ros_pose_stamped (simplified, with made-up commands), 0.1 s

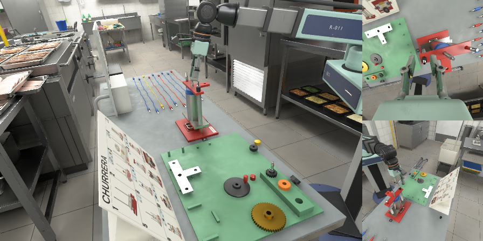R 699 126 291, 24 8 -97, 29 -96 0, 36. Base. Camera 543 965 568, 23 -84 -49, -97 -21 -9
pose: {position: {x: 0.6985, y: 0.1259, z: 0.2913}, orientation: {x: -0.981, y: -0.147, z: -0.126, w: 0.019}}
gripper: {position: 0.0358}
base: {forward: 0.0000, left: 0.0000, turn_left: 0.000}

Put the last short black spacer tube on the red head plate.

pose: {position: {x: 0.7487, y: 0.1565, z: 0.2773}, orientation: {x: -0.973, y: -0.194, z: -0.125, w: 0.026}}
base: {forward: -0.0001, left: 0.0001, turn_left: 0.000}
